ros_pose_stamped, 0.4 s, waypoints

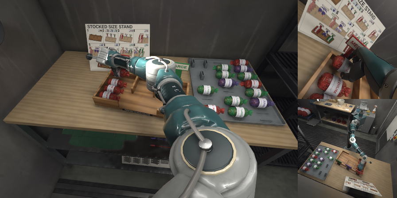R 664 -555 918, 4 -13 -99, 39 -91 13, 32, tips 16 14 124, 15 79 125, 6 45 63, -10 43 56, -22 42 51. Base. Head -55 48. Camera 100 -71 1472, 38 -55 -75, -82 -57 0
pose: {position: {x: 0.6635, y: -0.5555, z: 0.9180}, orientation: {x: 0.978, y: 0.198, z: 0.006, w: 0.065}}
gripper: {position: 0.0325}
thumb: {thumb_x: 0.0159, thumb_y: 0.0143, thumb_z: 0.1242}
index: {index_x: 0.0146, index_y: 0.0786, index_z: 0.1254}
middle: {middle_x: 0.0061, middle_y: 0.0449, middle_z: 0.0625}
ring: {ring_x: -0.0102, ring_y: 0.0431, ring_z: 0.0560}
little: {little_x: -0.0219, little_y: 0.0420, little_z: 0.0512}
base: {forward: 0.0000, left: 0.0000, turn_left: 0.000}
head: {pan: -0.960, tilt: 0.838}

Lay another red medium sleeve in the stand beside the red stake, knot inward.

pose: {position: {x: 0.6641, y: -0.5557, z: 0.9017}, orientation: {x: 0.978, y: 0.198, z: 0.007, w: 0.066}}
gripper: {position: 0.0309}
thumb: {thumb_x: 0.0158, thumb_y: 0.0132, thumb_z: 0.1242}
index: {index_x: 0.0145, index_y: 0.0797, index_z: 0.1254}
middle: {middle_x: 0.0061, middle_y: 0.0450, middle_z: 0.0624}
ring: {ring_x: -0.0106, ring_y: 0.0426, ring_z: 0.0555}
little: {little_x: -0.0215, little_y: 0.0420, little_z: 0.0512}
base: {forward: -0.0001, left: -0.0002, turn_left: 0.000}
head: {pan: -0.958, tilt: 0.837}
